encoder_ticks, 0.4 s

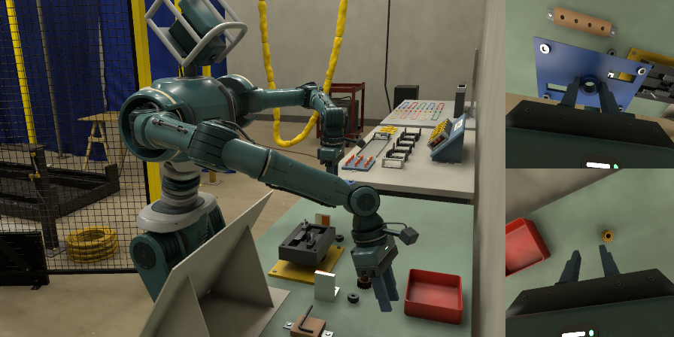R joints 93 33 -119 63 -88 53 -139, 644 -292 929, 32 -6 -95, -15 -99 1, 35. L joints 89 59 -96 121 86 -84 62, 382 228 986, 0 0 -100, -1 -100 0, 36. Torso joints 456. Base. Camera 755 -1127 1434, -41 87 -27, 91 42 -3
3108,2426,696,2765,1044,2650,470,35,3058,2719,954,3427,3025,1092,2756,36,456,0,0,2048

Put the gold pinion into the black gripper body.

3052,2446,712,2678,1039,2572,411,35,3060,2719,956,3429,3026,1090,2757,0,456,0,0,2048
